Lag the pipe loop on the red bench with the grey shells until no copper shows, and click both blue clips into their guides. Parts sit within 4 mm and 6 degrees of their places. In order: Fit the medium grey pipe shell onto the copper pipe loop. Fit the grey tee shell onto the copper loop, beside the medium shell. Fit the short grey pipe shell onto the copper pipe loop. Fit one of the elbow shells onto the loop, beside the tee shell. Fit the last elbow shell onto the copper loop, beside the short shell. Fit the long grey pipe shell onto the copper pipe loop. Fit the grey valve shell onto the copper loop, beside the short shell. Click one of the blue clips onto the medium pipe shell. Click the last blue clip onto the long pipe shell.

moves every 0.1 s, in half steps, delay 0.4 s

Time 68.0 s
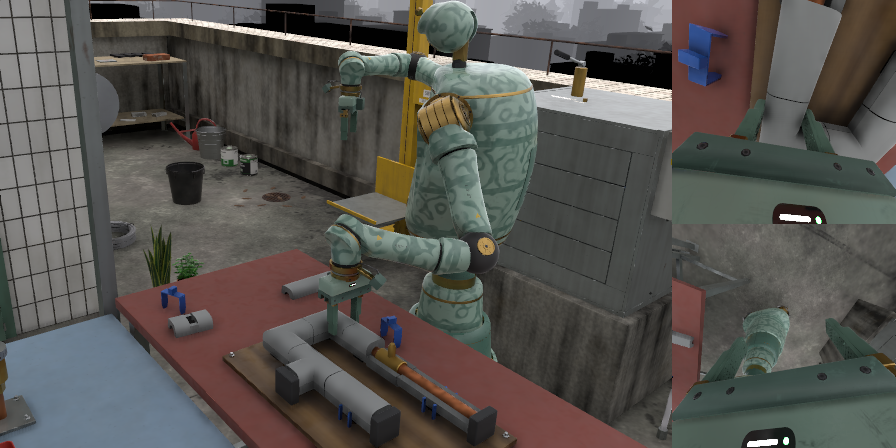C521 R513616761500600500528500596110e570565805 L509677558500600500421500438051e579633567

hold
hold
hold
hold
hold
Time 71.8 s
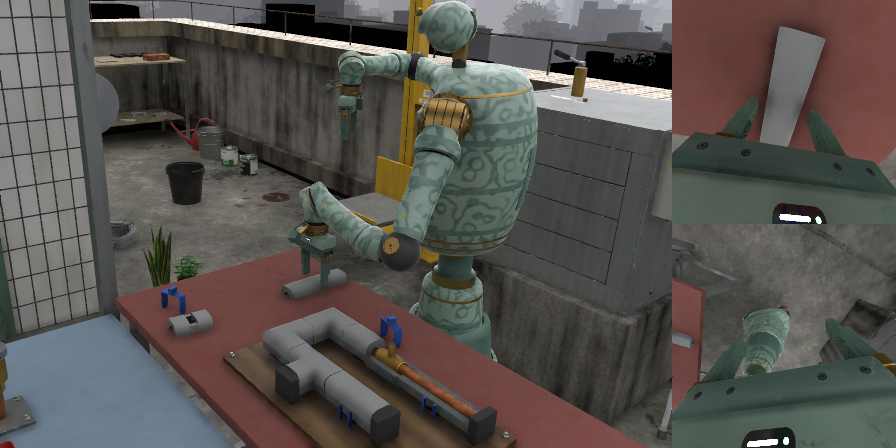C521 R513616761500600500528500596110e570565805 L491684633500600500438500578070e540639580

hold
L500498500500500500478
Le502504505
hold
hold
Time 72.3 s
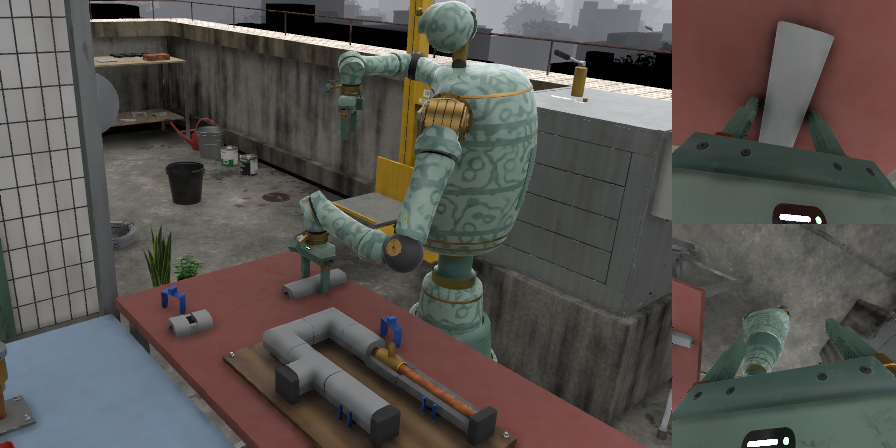C521 R513616761500600500528500596110e570565805 L491689633500600500438500578070e541640581

hold
L500500500500500500496
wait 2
L501484498
L502466494
L504444484501496498500
L508426469501492498500
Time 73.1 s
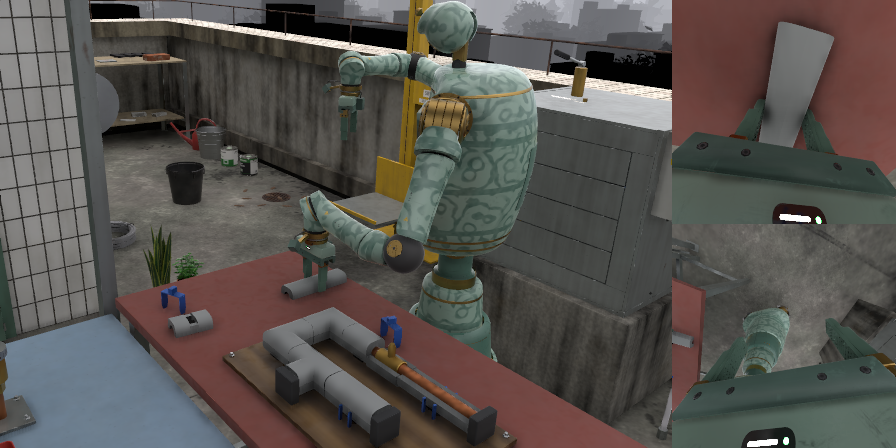C521 R513616761500600500528500596110e570565805 L491689633500600500438500578051e542641581

L516420440500486500500e495450429
L524426415501478498500e515438411
L533440397501472498500e539428404
L537454388499466497500e561426408
L541466383499464497500e583432424
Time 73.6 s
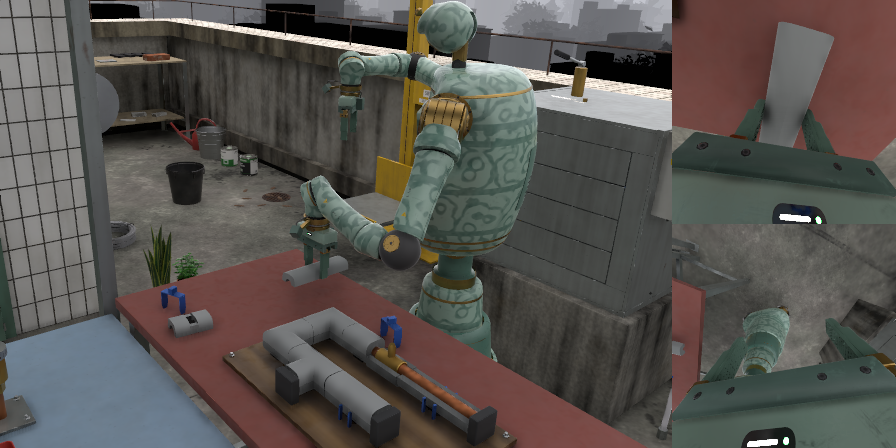C521 R513616761500600500528500596110e570565805 L492676628499600500434499576051e539636575

L544474382498462499500e600448446
L546482383498460499500e611470472
L548486382498456499500e614486495
L551490380498454499500e610494510
L554496379498454499500e600498519
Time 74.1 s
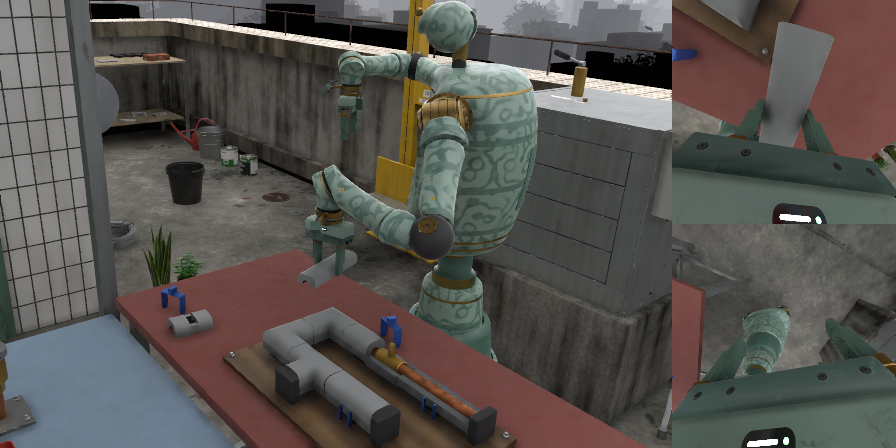C521 R513616761500600500528500596110e570565805 L502662596500600501414499551051e557617550

L557498381498454499500e589500526
L559500382498454499500e575500528
L562502385498454499500e562500528
L564502386498454499500e550502527
L566502386498456499500e538500522
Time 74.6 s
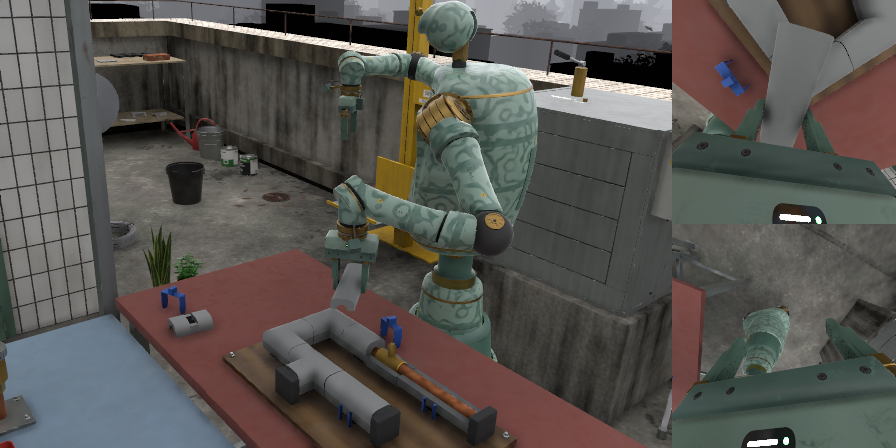C521 R513616761500600500528500596110e570565805 L513660568500600501401499516051e580616551

L568504387498456499500e529500518
L571508389498458499500e520502515
L574508392499460497500e511502509
L573510396499462497500e502504505
L571514401498466499500
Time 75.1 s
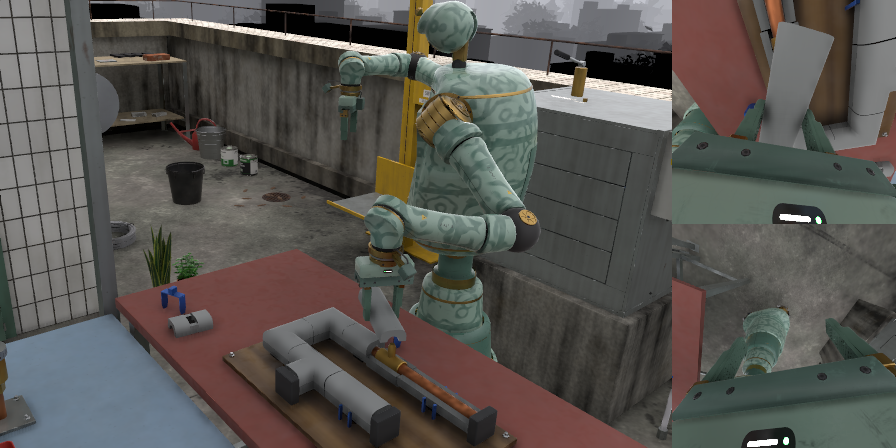C521 R513616761500600500528500596110e570565805 L529660538499600501403499476051e596616558

L563518415498474499500
L552522435498480499500
L534526458498486499500
L520526478
L508518490498498499500
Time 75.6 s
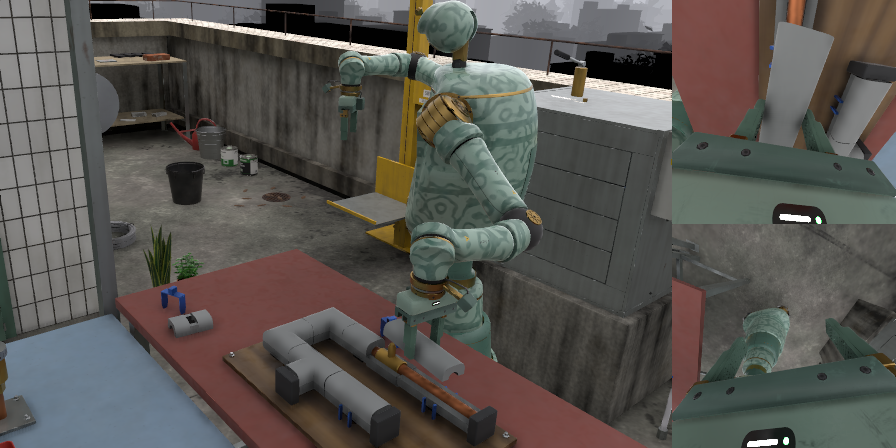C521 R513616761500600500528500596110e570564805 L546663510499600501417500445051e598617560

L503510497
hold
L502500501
hold
hold
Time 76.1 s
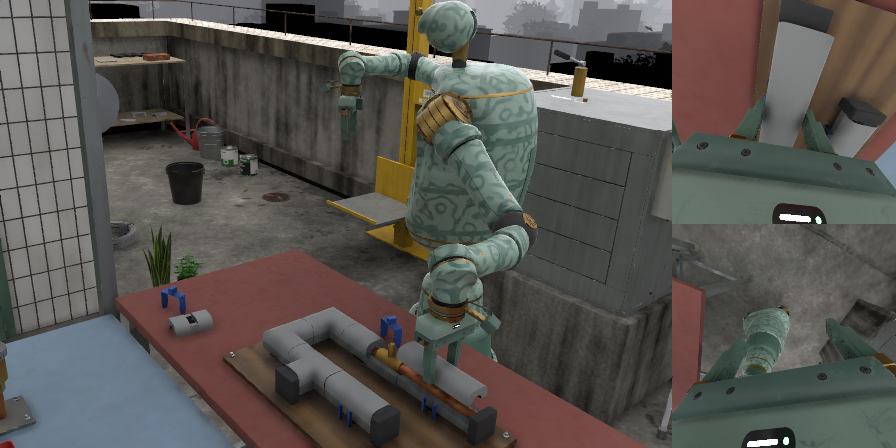C521 R513616761500600500528500596110e570564805 L552669502500600500421500438051e595619560

L503502499500498500500
L503506497
hold
L501506498
L500512500
L500520500
L503524499e491516507
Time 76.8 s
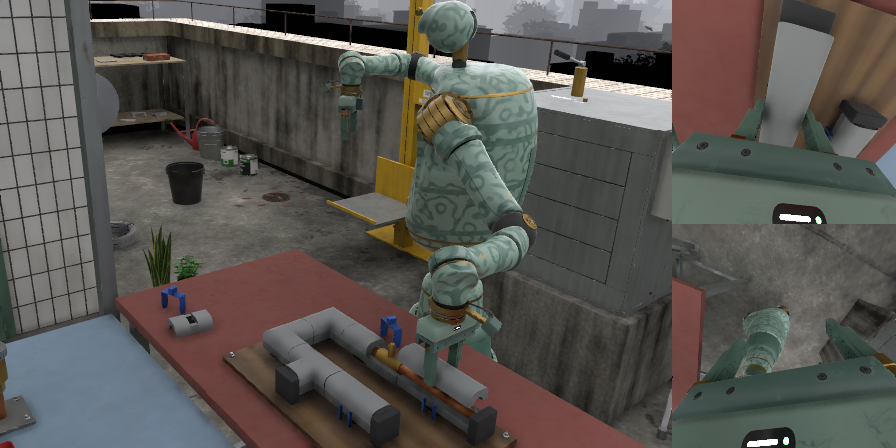C521 R513616761500600501528500596110e570564805 L553670502500600500422500438051e595619560

L503522497e489516506
L503518497
L503514499
L502512501
L500506500
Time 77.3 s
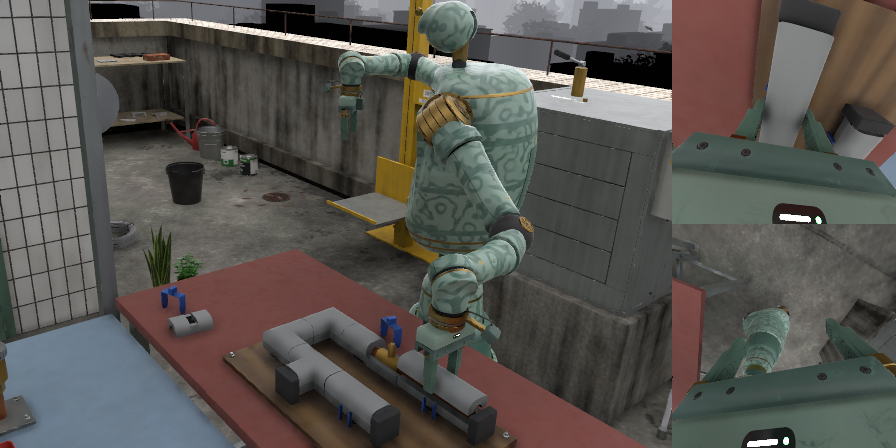C521 R513616761500600501528500596110e570565805 L553674502500600501422500438051e593622561

L500502500
hold
hold
L500500500500500500519
L500498500
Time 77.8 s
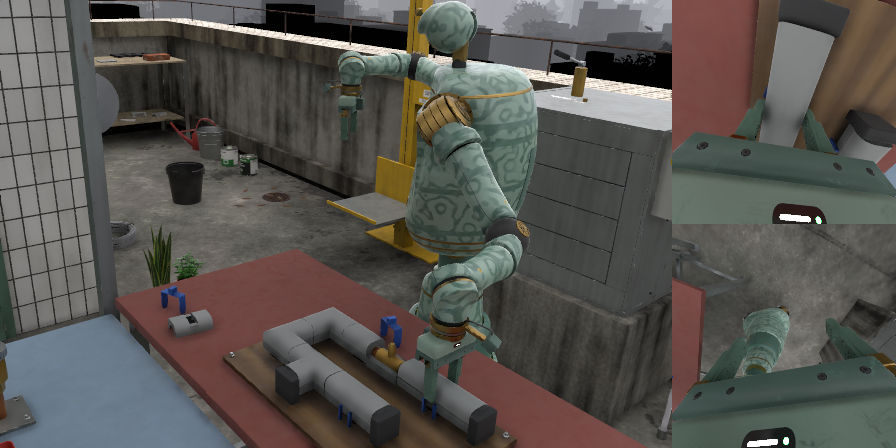C521 R513616761500600500528500596110e570565805 L553677501500600500422500438051e593623562

hold
hold
hold
L500500500
hold
hold
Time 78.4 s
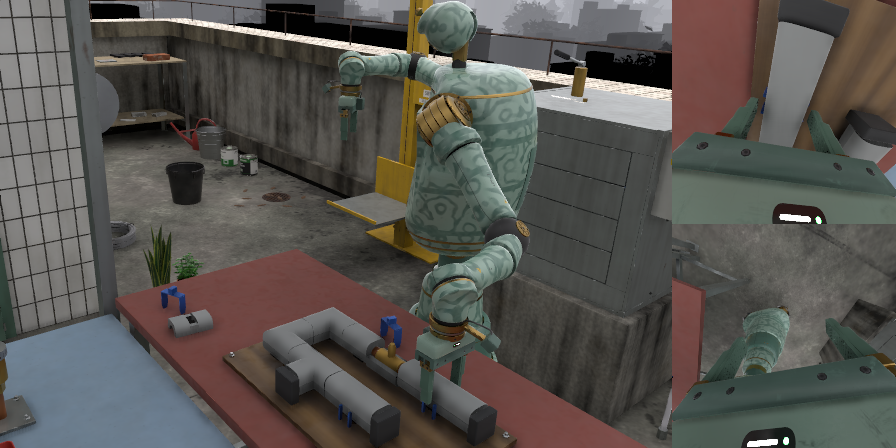C521 R513616761500600501528500596110e570565805 L553677501500600500422500438070e593623562

L500484500
L498466499
L486450497500498500500
L468440493500494500500
L435442489500488500500
L405450483500484500506
L384460483500480500500e419472450
L374468485500476500500
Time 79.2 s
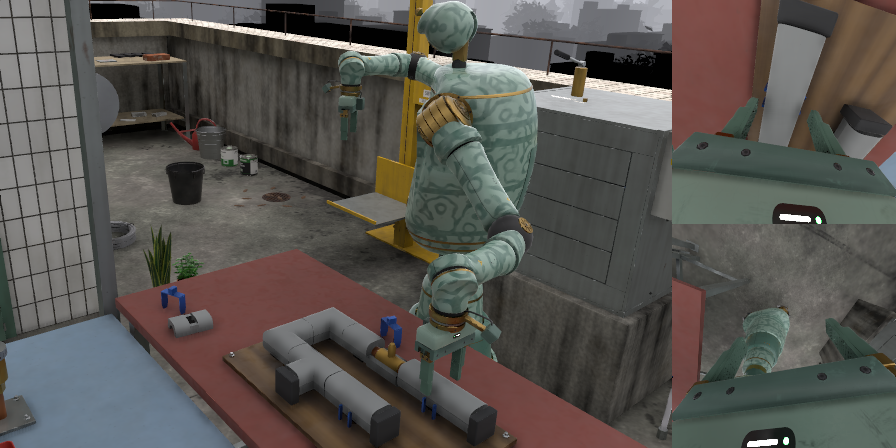C521 R514616761500600501528500596110e570565805 L552671501500600500422500437070e594620560

L371476493500472500500
L370480501500468500500
L371484510500466500500
L371486519499464502500
L373490530499460502500
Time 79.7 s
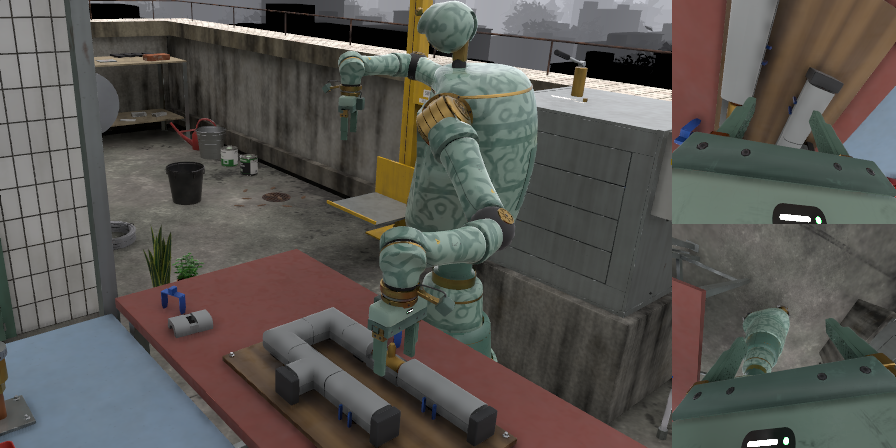C521 R513616761500600501528500596110e570565805 L523658498500600500435500424076e572609546

L378492541499458502500
L392494549499460502500
L405496554499462502500e432480513
L411500563501462503500
L409502580501458503500
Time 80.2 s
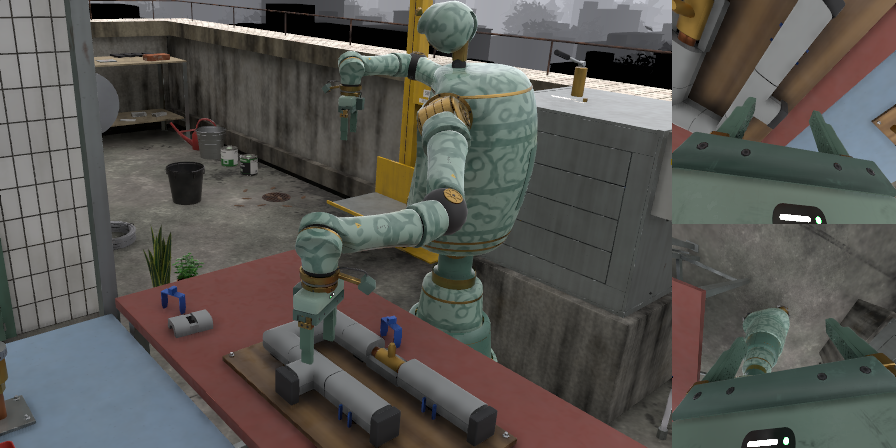C521 R513616761500600501528500596110e570565805 L489655503501600500464501407076e547598542

L410504597501458503500
L419504609501460503500
L431504616500460500500
L442504621500462500500
L449506624502466501500
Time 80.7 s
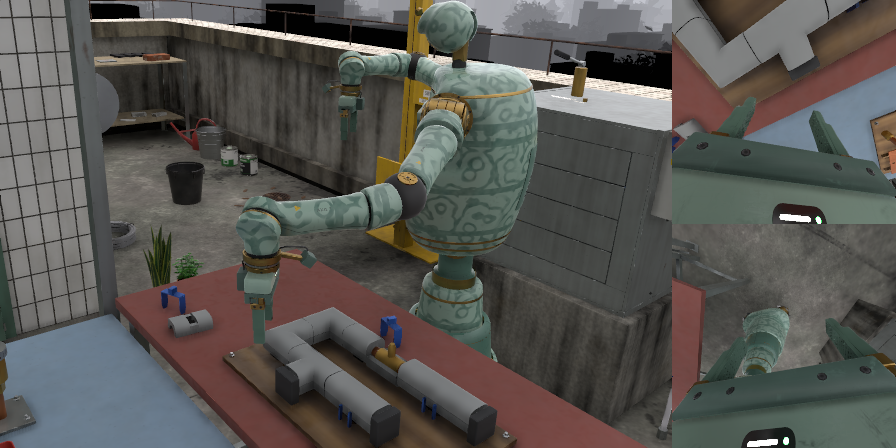C521 R513616761500600501528499596110e570565805 L464655521501600500501500400076e530597548

L459508626502470501500
L466510625502472501500
L475512619500476500500
L482514607500480500500
L488518588502484501500e482526534
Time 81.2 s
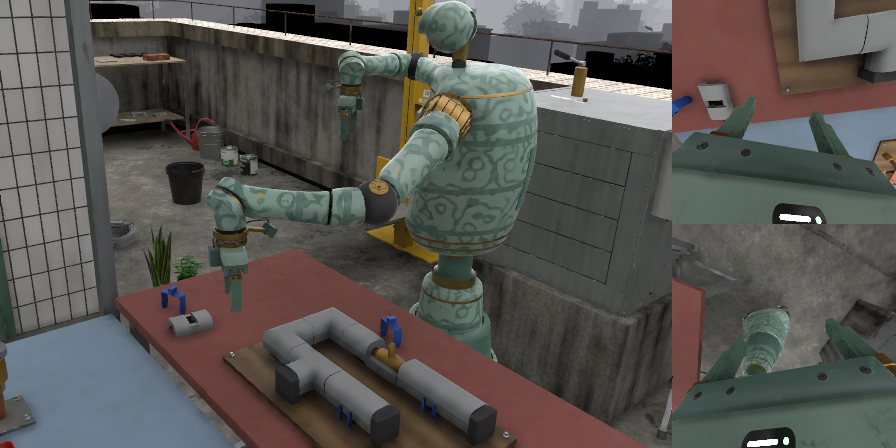C521 R513616761500600501528500596110e570565805 L449656550500600500532500405076e521603556

L494518562502490501500e489524528
L497518538
L499514517500498500500
hold
hold
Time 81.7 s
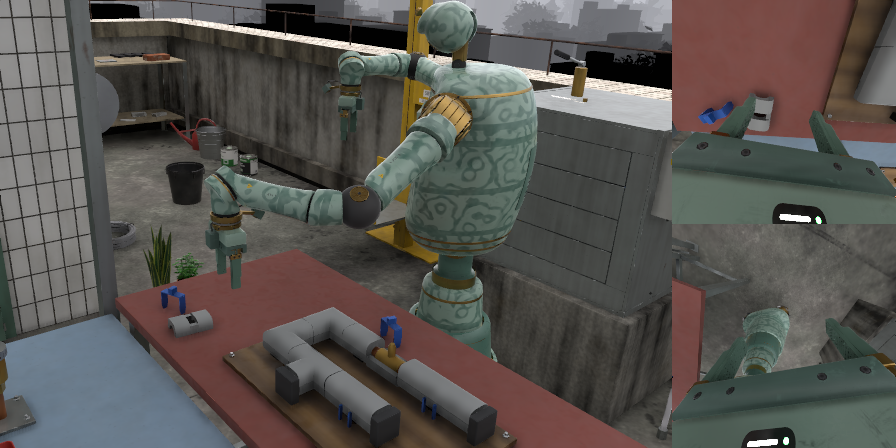C521 R513616761500600501528500596110e570565805 L443659579500600500551500414076e514609566

hold
L502498501
hold
B503503500
B509507499
B515512498
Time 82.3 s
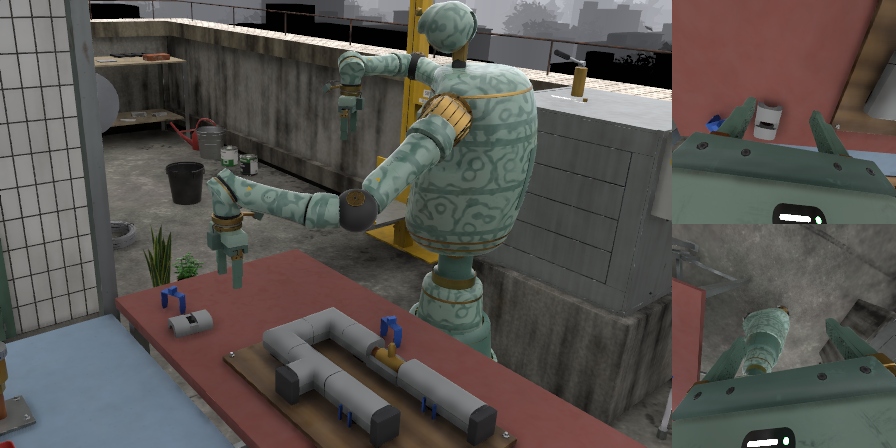C521 R513616761500600501528500596110e570565805 L442662585500600500553500415076e513611569

B520516498
B523519498
B524520497
B523519497
B521517498
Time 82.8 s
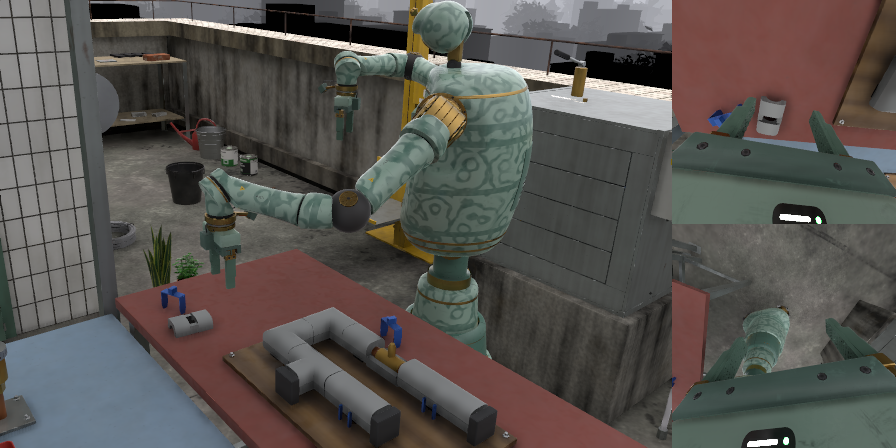C521 R509616759499600500528500596110e566565803 L437662583500600500553500415076e509611567

B517514499
B512510499
hold
hold
L504496502
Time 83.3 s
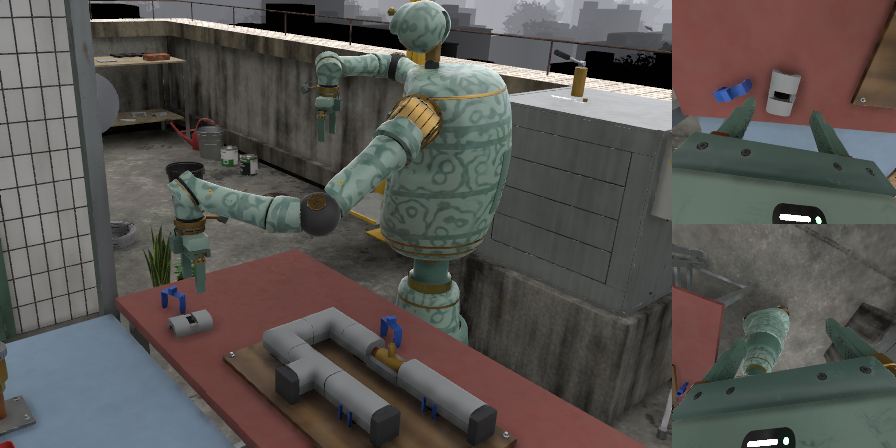C521 R495616753500600501529500596110e553565797 L422662578500600500552500415076e493611562

hold
hold
hold
Le501512509
Le502528522
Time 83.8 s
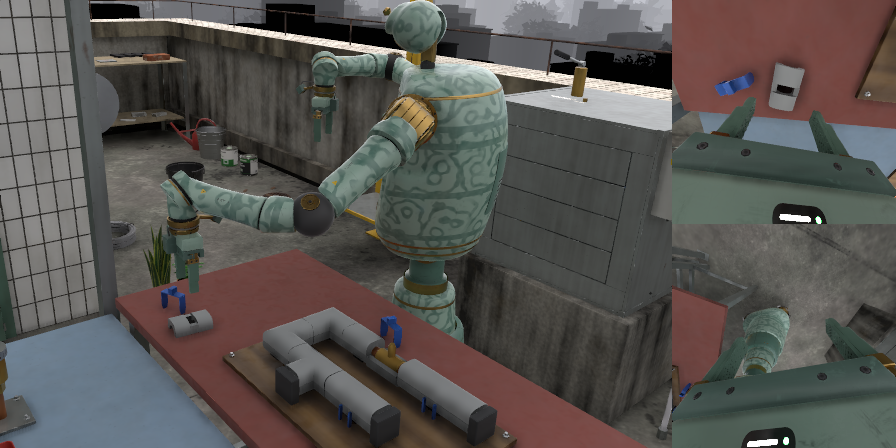C521 R493616752500600500529500596110e550565795 L420662577500600500552500414076e490611560

Le502536531
L499500502e500534537
Le499534539
L502500501e498528536
Le500516522
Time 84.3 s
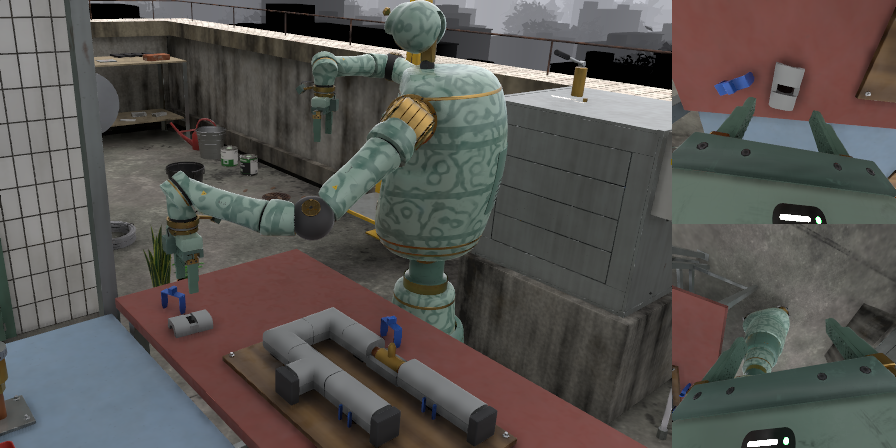C521 R493616752500600500529500596110e550565795 L419662577500600500552500414076e490614562

hold
hold
L503502493
L503510486
L503530486
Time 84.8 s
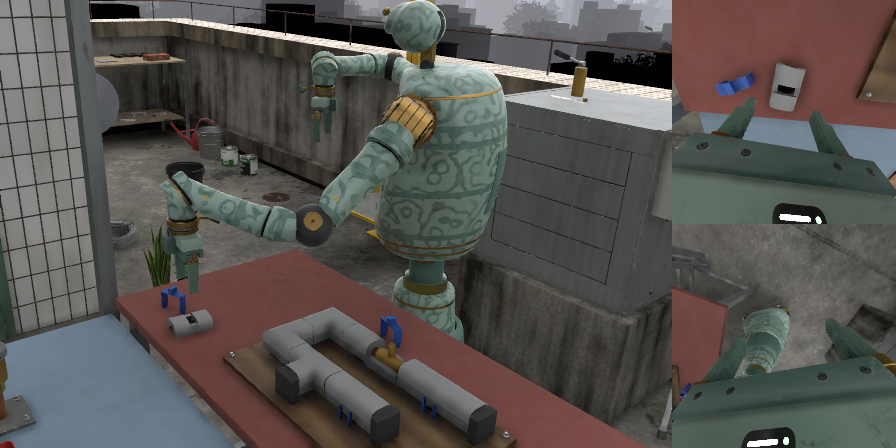C521 R493616752500600500529500596110e550565795 L419662577500600500552500415076e490622571

L504550491500498500500
L502558496
L501556498
L500542500
L503530499
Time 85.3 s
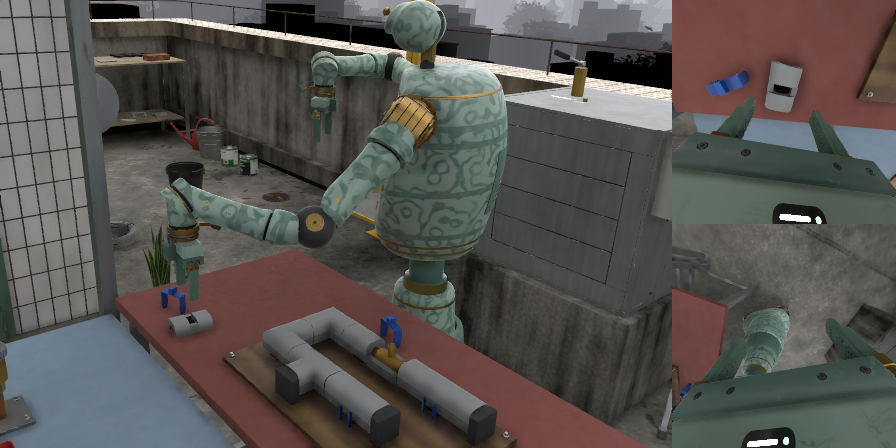C521 R493616752500600501529500596110e550565795 L420667575500600500552500415076e491622570

L502516501
L502508501
L500502500
hold
hold
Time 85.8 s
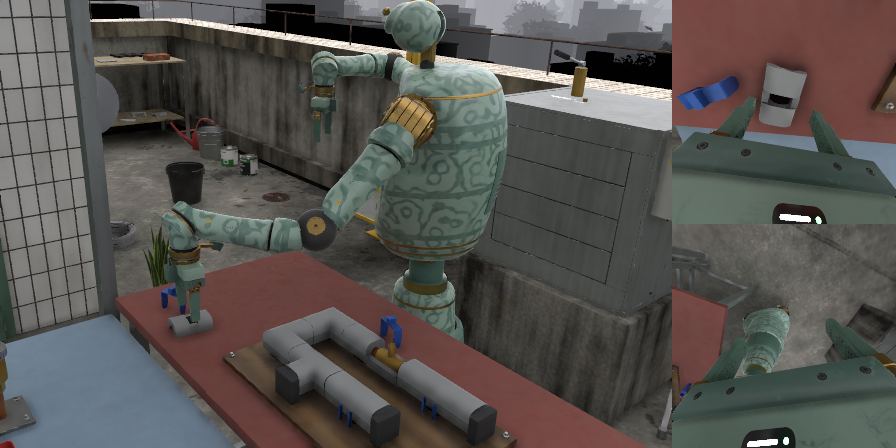C521 R493616752500600501529500596110e550565795 L420679575500600500553500415076e492625572

hold
hold
hold
L502498501
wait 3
L501506507
L502514512
L501530509
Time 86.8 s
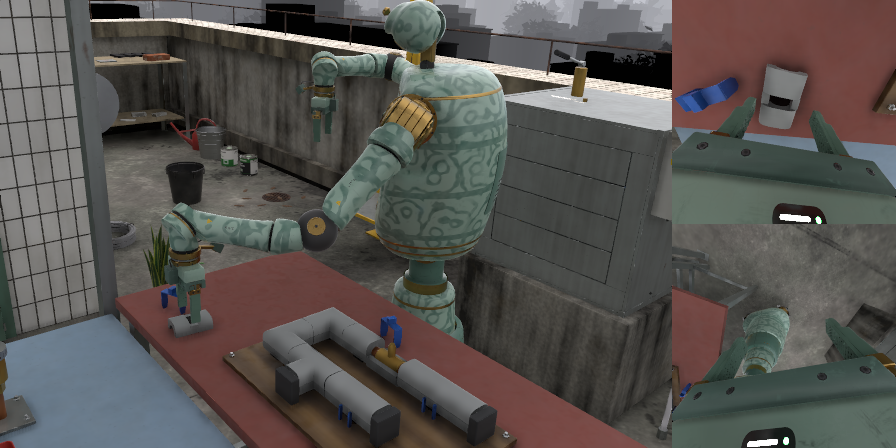C521 R493616752500600501529500596110e550565795 L420679575500600500553500415076e492625572

L501540503
L500534500
L500522500499502502500
L500510500
hold
hold
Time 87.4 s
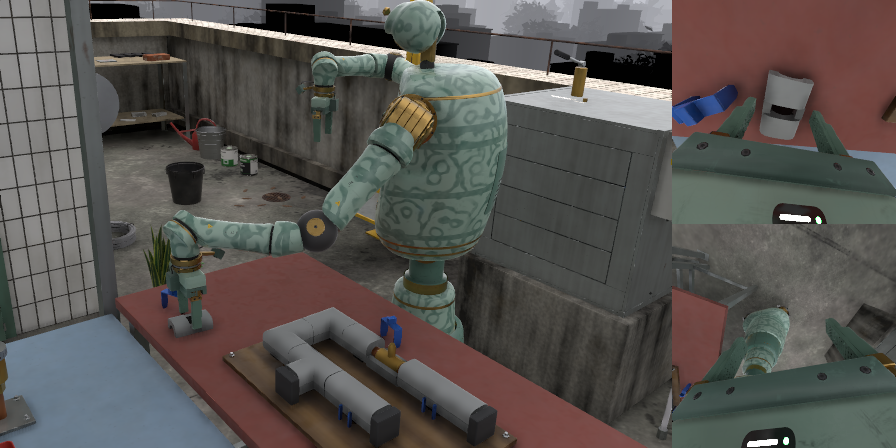C521 R493616752500600500529500596110e550565795 L420686576501600500553500415076e492626575

L502498501500500500478
hold
hold
hold
hold
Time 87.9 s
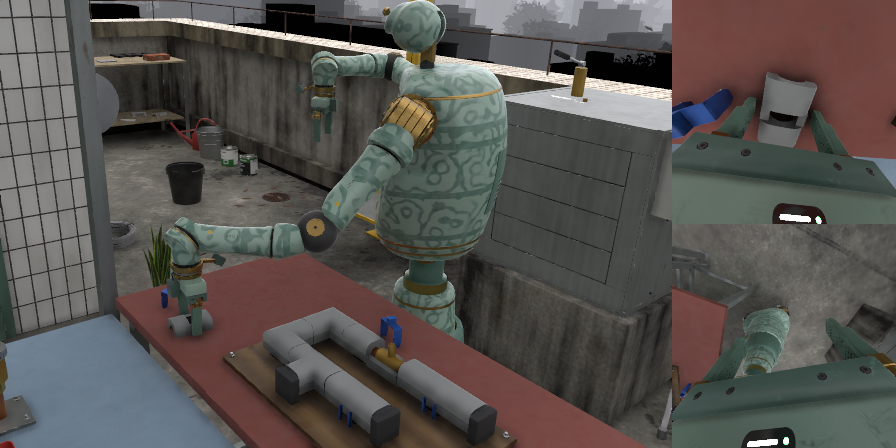C521 R493616752500600501529500596110e550565795 L420688577500600500552500415067e493627575

L500500500500500500496
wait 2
L501482498
L503462499
L513432495502502501500
L528410490503508499500
L554400479501516498500
L578406467501522498500
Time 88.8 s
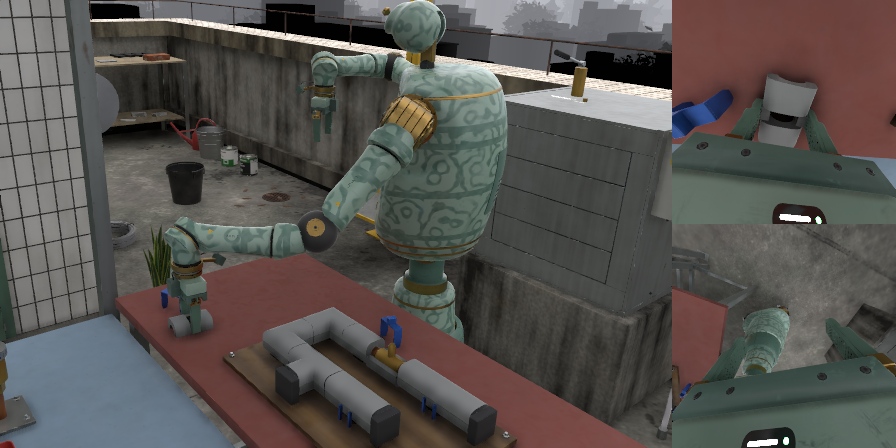C521 R493616752500600501529500596110e550565795 L420686576500600499552500415057e493626574

L599422458501532498500
L612440453501540498500
L619456452502544496500
L623468453502548496500
L626480452502552496500
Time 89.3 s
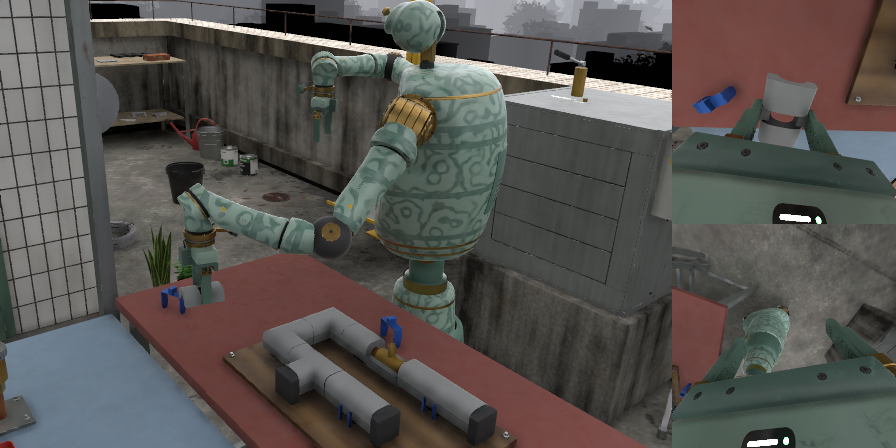C521 R493616752500600500529500596110e550565795 L434663571499600500540501408057e506624557

L628488451499552497500e626492478
L629494449499554497500e630494493
L629500449499554497500e631494508
L628502446499554497500e628498524
L628504446499552497500e625498538
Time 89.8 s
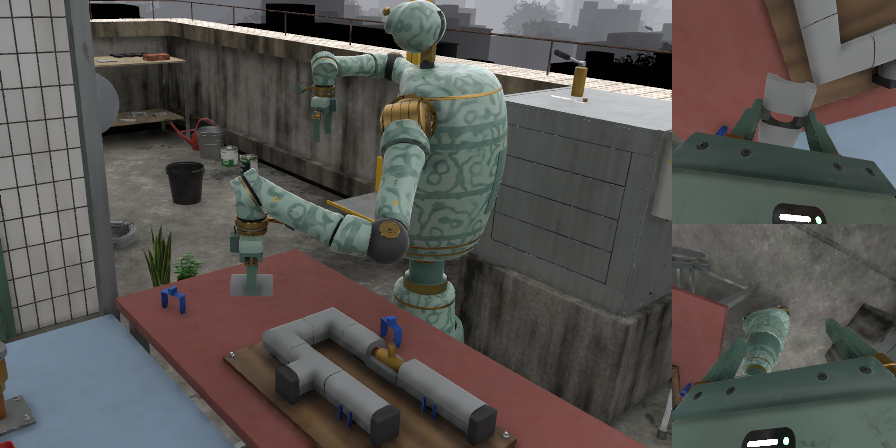C521 R493616752500600500529500596110e550565795 L465654557499600501498501400057e537618542

L630506447501550498500
L629508449501548498500
L624512449499546497500e587516577
L617516453498540499500e569516576
L598522460500530500500e551514566
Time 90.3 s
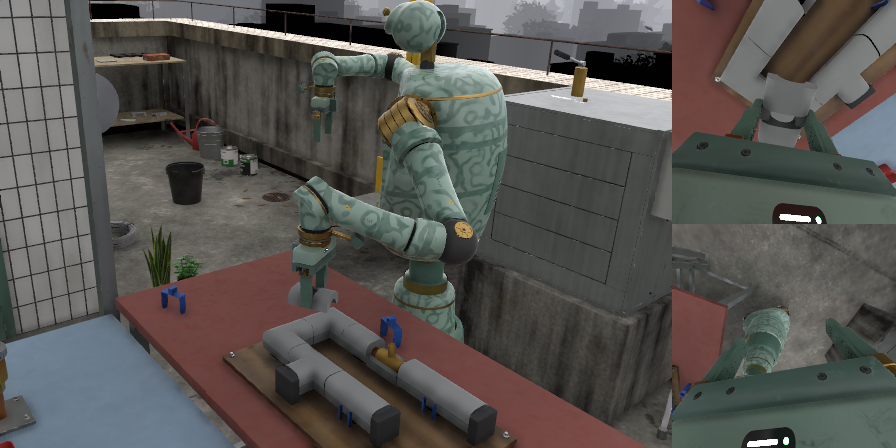C521 R493616752500600500529500596110e550565795 L495654545500600500456500410057e565618546

L577528469500522500500e529518555
L547534480499514497500
L520536493e497522529
L507524499e499508513
L503510499e506496502
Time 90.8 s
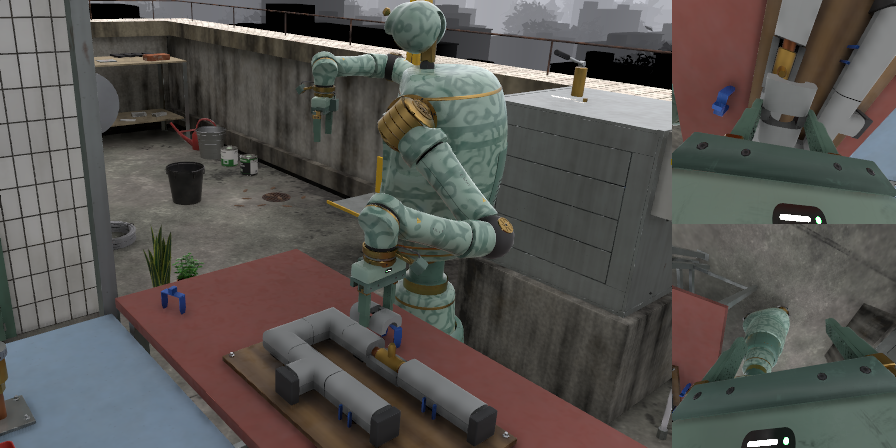C521 R493616752500600500529500596110e550565795 L526657532500600501426500433057e586623565

hold
L500500500
hold
hold
hold
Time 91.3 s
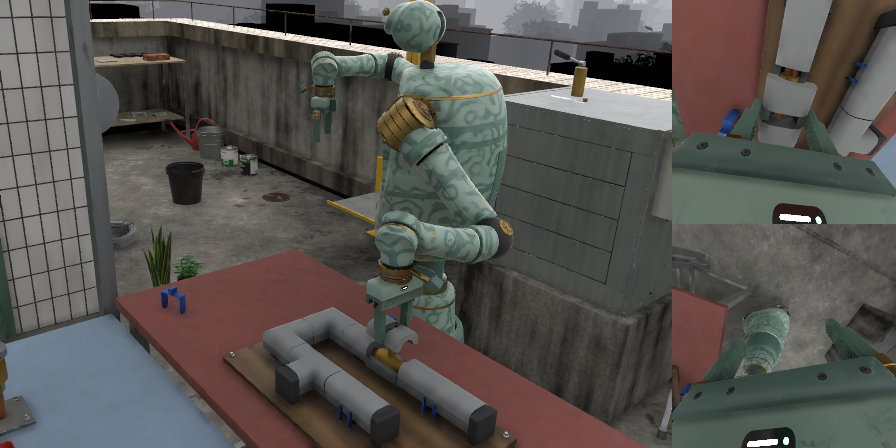C521 R493616752500600501529500596110e550565795 L532664529501600500422501438057e587626571

L502502496
L500506494
L500510494499500502500
L501514498
L502518501
L500524500
L500528500
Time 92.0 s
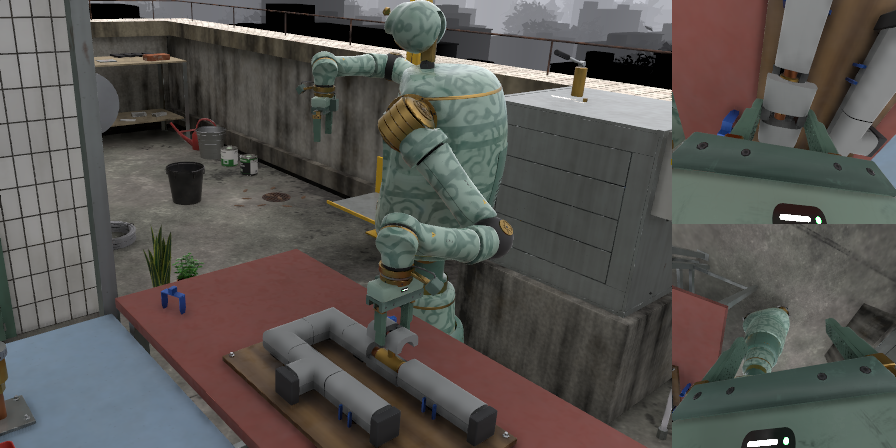C521 R493616752500600501529500596110e550565795 L532664528501600500422501438057e587626571

L500528500
L500524500e484522519
L500522500e482520517
L499520502e488514514
L500516500e492510510
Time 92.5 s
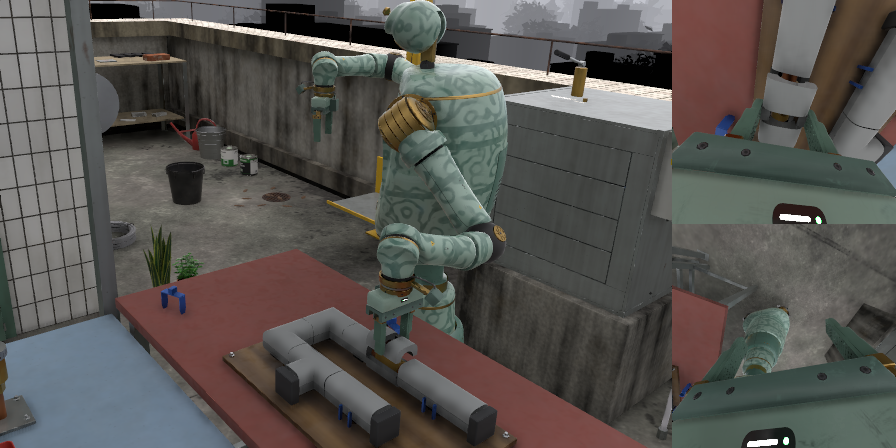C521 R493616752500600501529500596110e550565795 L532671528500600500422500438057e584632576

L500510500e493508506
L500506500
hold
L500502500502500501500
hold
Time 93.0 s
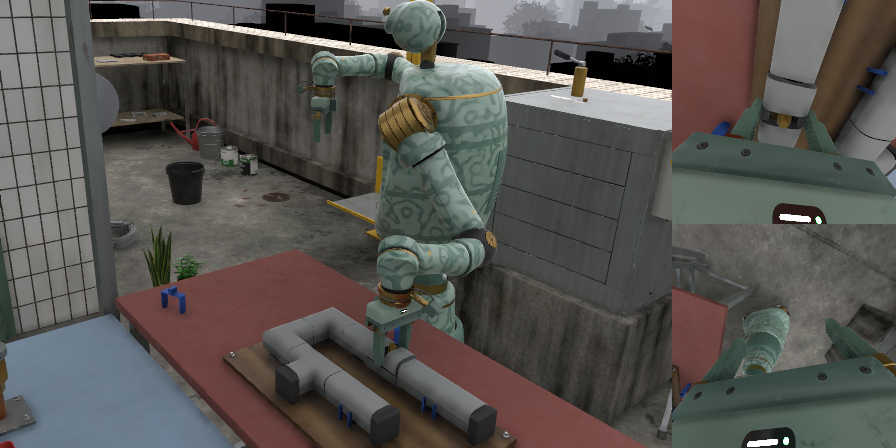C521 R493616752500600501529500596110e550565795 L532676528500600500422500438057e580636580

hold
L500502500500500500519
hold
hold
L500498500
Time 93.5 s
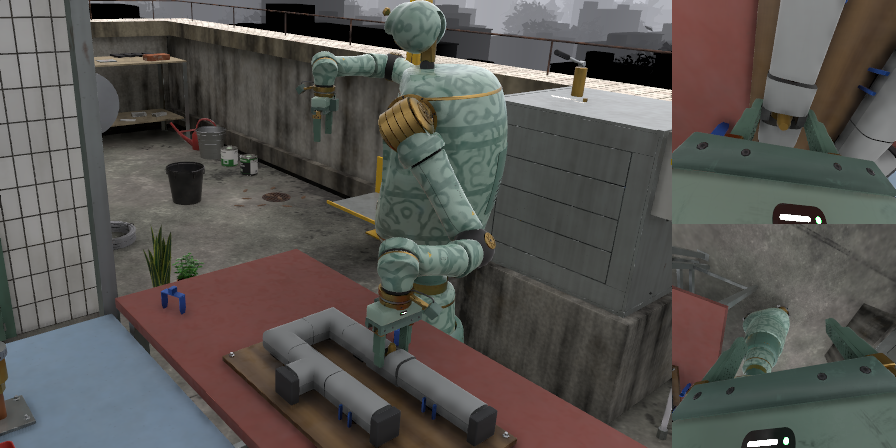C521 R493616752500600500529500596110e550565795 L532676528500600500422500438057e580636580

hold
hold
hold
hold
L500482500
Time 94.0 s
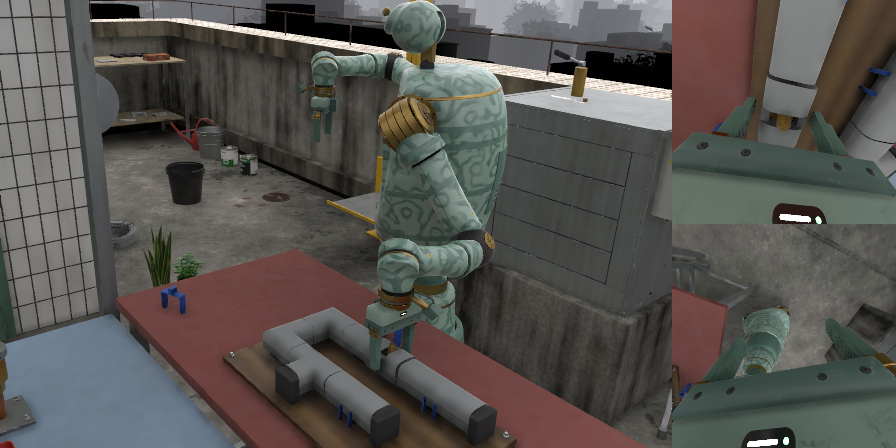C521 R493616752500600501529500596110e550565795 L532677528500600500422500438076e580636580

L499464502
L485454509503504499500
L466452519503508499500
L435458532500514500500e494472446
L408466546500520500460e472478437
L390474557502524501460e452482428
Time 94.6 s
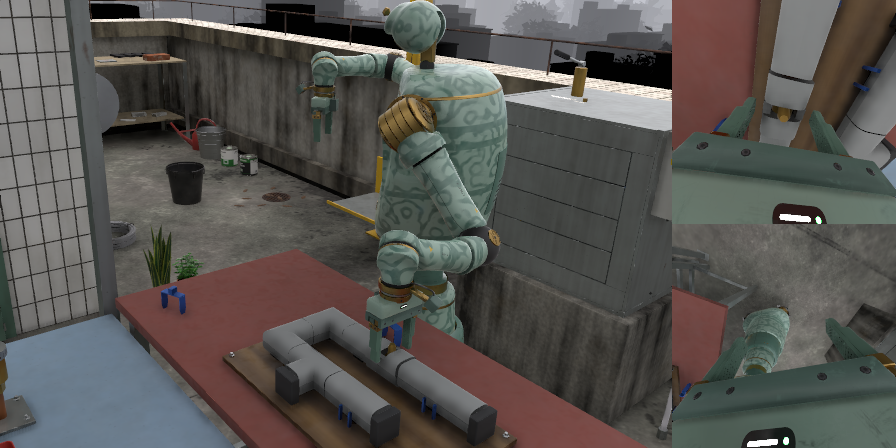C521 R493616752500600501529500596110e550565795 L532672528500600500422500438076e582633578

L384480563502528501460e431484424
L379486563500532500500e413490428
L377490562500534500467e396492436
L377492562502534501500e385496449
L377494562501536503500e378494461
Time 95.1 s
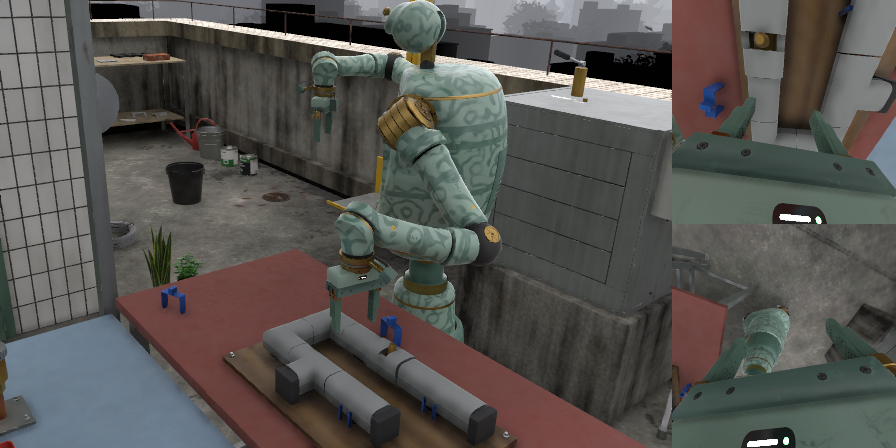C521 R493616752500600501529500596110e550565795 L510662540500600500412500452076e578626562

L377496562501536503500e372494474
L377496562501536503500e369496492
L377496562501536503500e369500509
L378498560501536503500e371504529
L378500560501536503500e376510551
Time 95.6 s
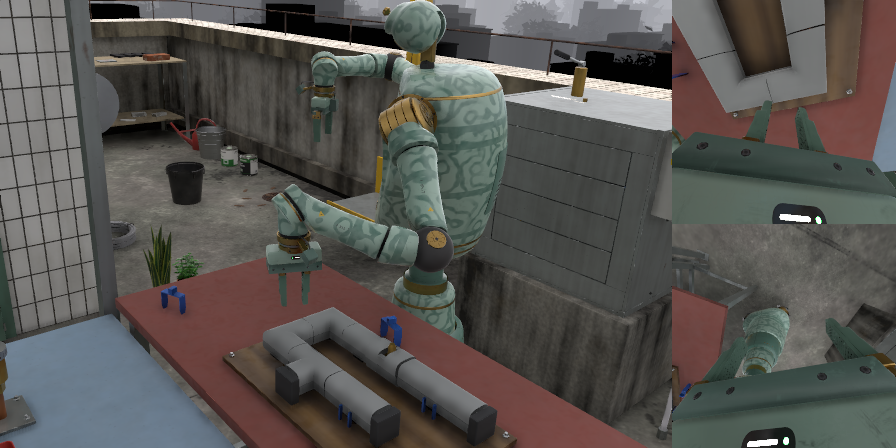C521 R493616752500600501529500596110e550565795 L478661557501600500402501482034e550623546

L375500561501536503500e380516572
L377502564501534503500e384518589
L376504566501532503500e391512602
L378508565500530504500e397500609
L385512563500528504500
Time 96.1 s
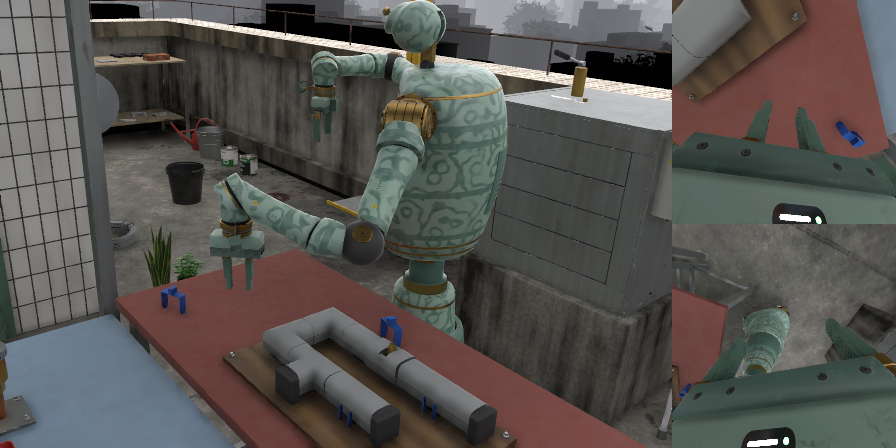C521 R493616752500600501529499596110e550564795 L443661576502600500402502518034e509623555

L403516553501524503500
L420520543501518503500
L448524526498512504500
L472526515
L489520506
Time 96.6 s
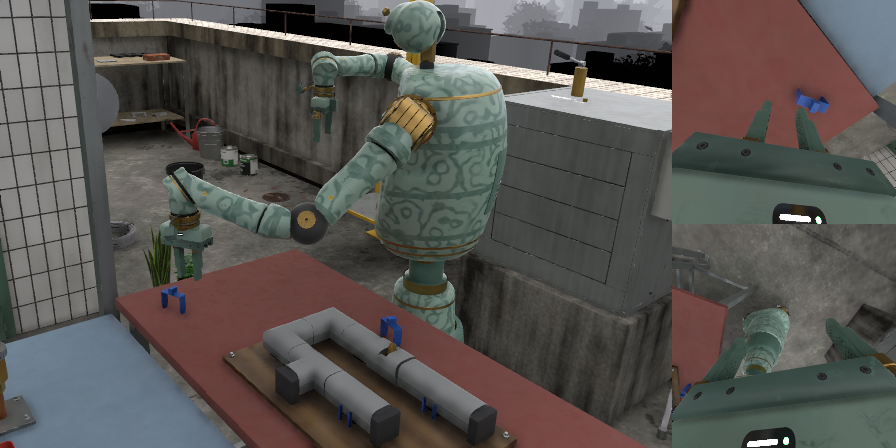C521 R493616752500600501529500596110e550565795 L414664592502600501409502542034e483621581

L497510503
hold
hold
hold
L500508500500502500500
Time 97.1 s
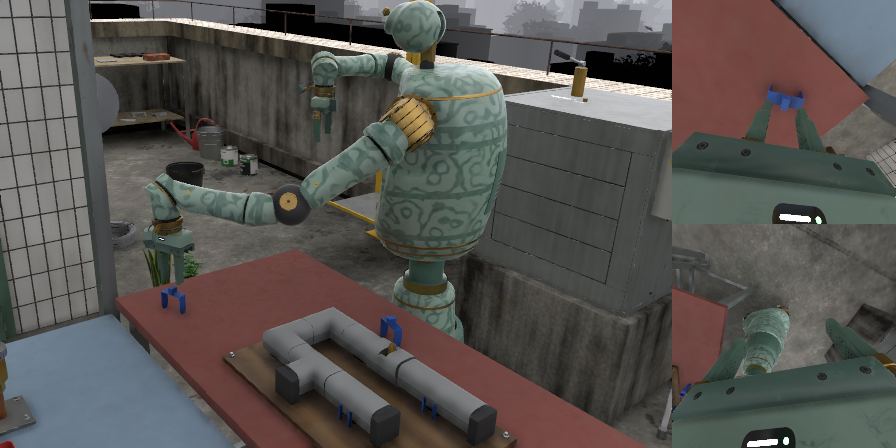C521 R493616752500600501529500596110e550565795 L406670596501600500412501547034e478616588

L498516499
L497524501501502503500
L498528499
L500524500
L500514500
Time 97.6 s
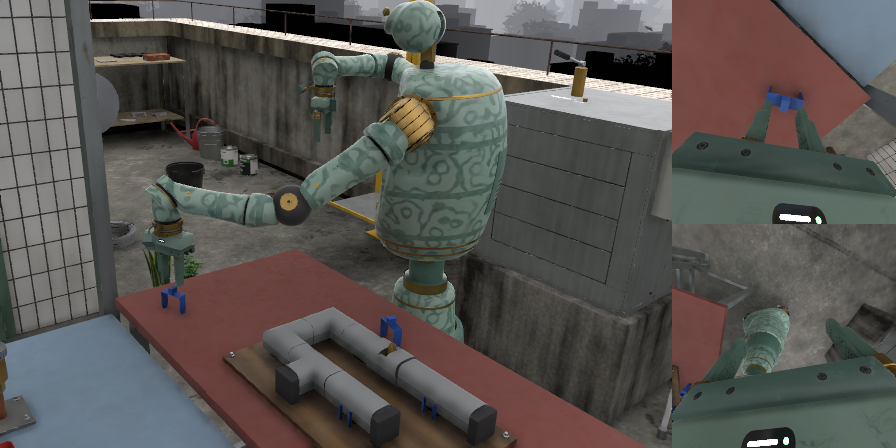C521 R493616752500600500529500596110e550565795 L406671596501600500412501548034e478616588

L500506500
hold
hold
L502500501500500500474
hold
